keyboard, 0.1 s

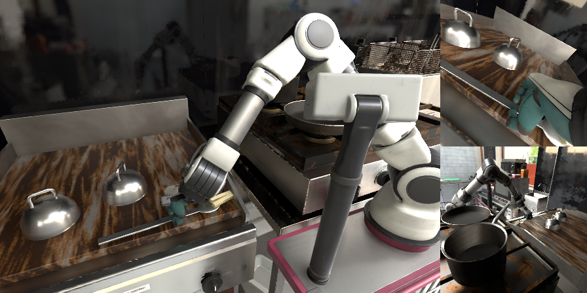R -136 489 498, -16 99 -4, -50 -4 86, 6, tips 18 32 107, 18 60 108, 6 45 63, -10 43 56. Camera 497, 0 46 89, 100 1 0

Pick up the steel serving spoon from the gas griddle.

> d1 w2 x6
